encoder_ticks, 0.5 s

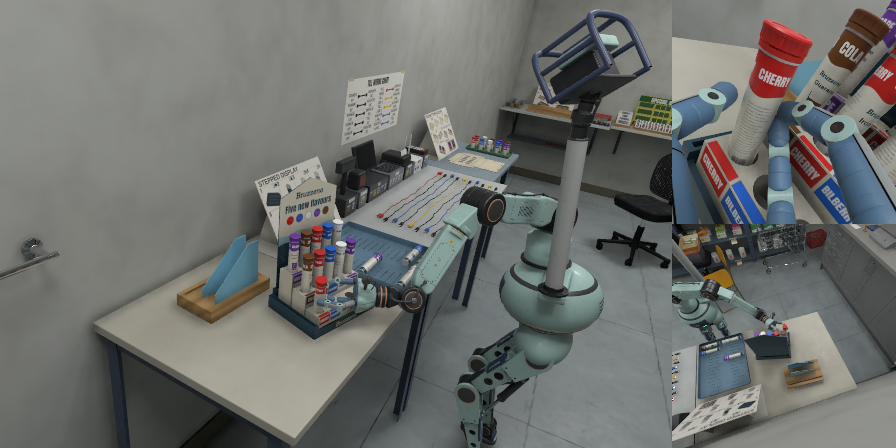R joints -63 68 69 -142 60 -118, 460 682 111, 86 50 -1, 50 -86 -1, 27, tips 0 -50 147, 8 -2 147, -7 -2 147. Torso joints 278. Base. Camera -80 1707 853, 41 -81 -41, -86 -49 11
1335,2823,2831,428,2733,703,27,0,-50,147,8,-2,147,-7,-2,147,278,0,0,2048

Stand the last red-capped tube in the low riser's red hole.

1335,2823,2833,427,2734,704,23,0,-41,147,7,4,147,-7,5,146,278,0,0,2048
